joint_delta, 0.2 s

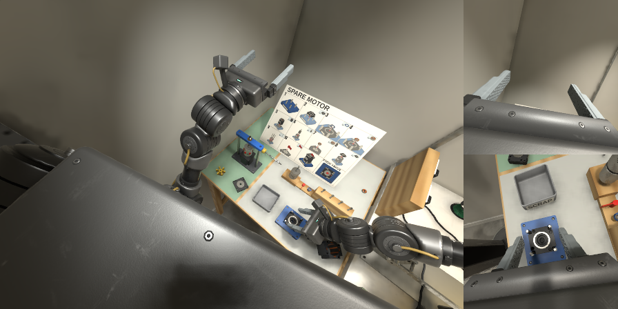R joints 64 43 -120 120 -14 -30 -117, 350 -128 67, 16 53 -83, 96 -28 0, 66. L joints 15 -1 -9 140 -13 -52 -162, 544 137 502, 93 -30 20, -32 -95 7, 110. Torso joints 908. Base. Camera 112 30 750, 48 24 -85, 44 -90 0

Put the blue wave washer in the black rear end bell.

R627423503484302523733476 L500504501498499503505500 B500500500
